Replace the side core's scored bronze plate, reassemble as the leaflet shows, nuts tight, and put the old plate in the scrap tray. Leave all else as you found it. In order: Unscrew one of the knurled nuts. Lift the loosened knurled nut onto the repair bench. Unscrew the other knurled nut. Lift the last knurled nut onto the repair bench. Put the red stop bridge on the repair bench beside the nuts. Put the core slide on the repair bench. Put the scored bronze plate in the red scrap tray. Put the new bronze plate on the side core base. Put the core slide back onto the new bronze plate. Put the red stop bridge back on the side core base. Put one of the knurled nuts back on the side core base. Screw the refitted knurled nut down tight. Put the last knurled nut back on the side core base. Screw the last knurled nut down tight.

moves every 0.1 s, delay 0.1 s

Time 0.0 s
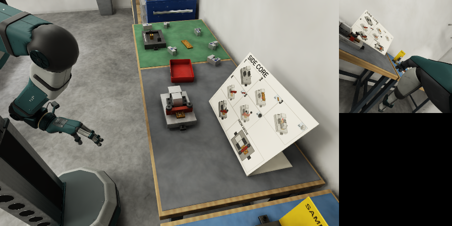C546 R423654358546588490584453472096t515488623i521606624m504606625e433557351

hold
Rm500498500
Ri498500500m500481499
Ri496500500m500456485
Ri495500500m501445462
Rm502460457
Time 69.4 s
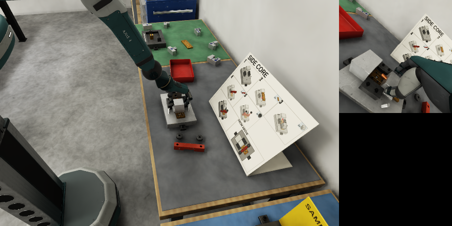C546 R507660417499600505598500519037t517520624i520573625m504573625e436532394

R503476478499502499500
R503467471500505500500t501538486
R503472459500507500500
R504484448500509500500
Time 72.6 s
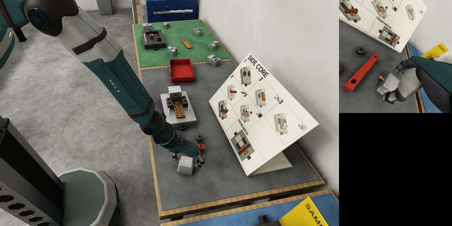C546 R512666348501600503598499478065t515507624i521587625m504587626e437539358

hold
hold
hold
hold
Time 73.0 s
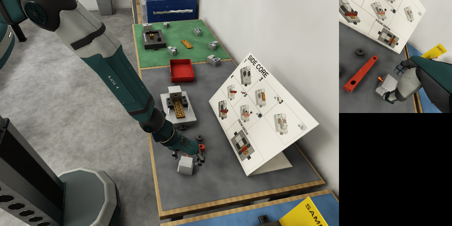C546 R512665348501600503598500478064t515507624i521587625m504587626e437537358

Rt500498500i500503500m500494498
Rt500492501i498509501m501478489
Rt500485500i496515500m501464472
Rt500484499i495515498m502466461
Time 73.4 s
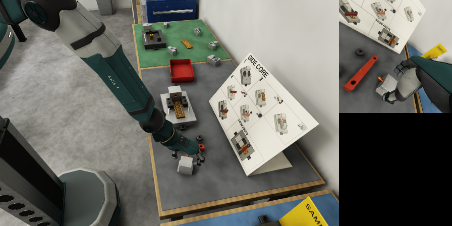C546 R512665348501600503598500478065t515504625i520591626m504577622e437537358

Rt500489498i498509498m500481463
Rm500493481
Ri498501499m501498493
Rm501499495
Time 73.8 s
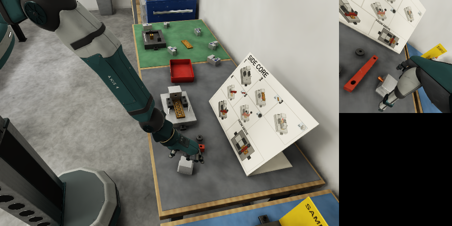C546 R512665348501600503598500478071t515488623i517605624m506544579e437537358

R499499503t500505501i499495501
R497494514499498497500t500511501i500484501m500500497
R494489528498495493500t500515501i500483502
R491486538498493490500t500513500i500486500
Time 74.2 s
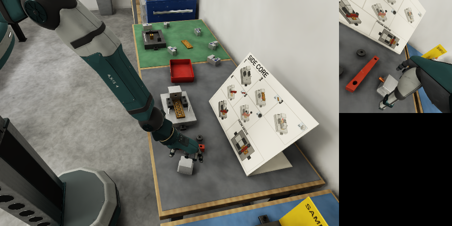C546 R512664350503600502598498479062t515494624i515598625m506543574e437536359

R490486543498492488500t500512500i500489500
R489487544498492488500t500506500i500495500
R489488545499491488500t500506500i500496500
R490489546499491487500t500504500
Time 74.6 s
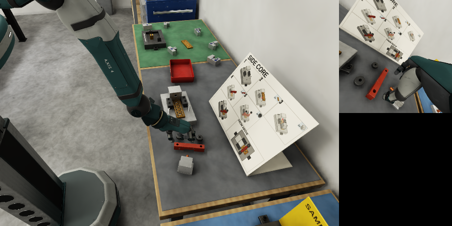C546 R508658366518598501598482490039t515509624i515582625m506543574e438529367

R490491547500491487500t500499500i500499500
R489492547500491488500t500507500i500491500m500500499
R489493546500491488500t500502500i499500500m500501500
R490494546501491487500t501508499i501494499m500500499
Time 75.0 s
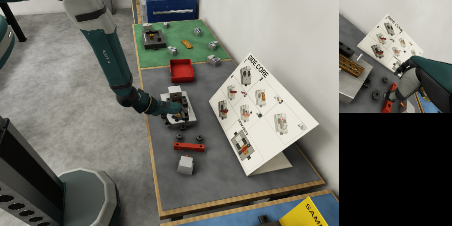C546 R504653385536593503593464503034t515512625i515578625m506543574e438529378

R490496547501491487500t500499500i500504500m500500501
R489498547501490487500
R490499545502491488500
R496502537501493497500
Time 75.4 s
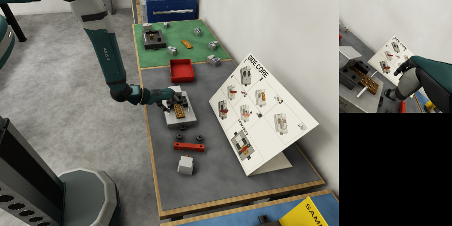C546 R501651404551585509584448515031t515515624i515578625m506544574e437533388

R503506528500495507500
R508508517499498515500
R511509509498500519500
R512509505497501521500
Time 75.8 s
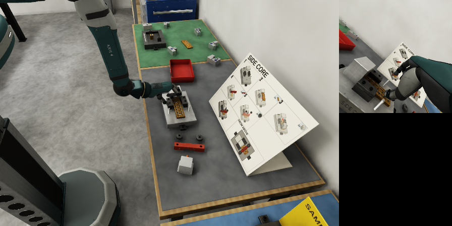C546 R501653416545588513586453521033t515514624i515580625m506544575e436534395

R512510504497502522500
R513509503497502522500
R512511503497502521500
R509518502497501515500
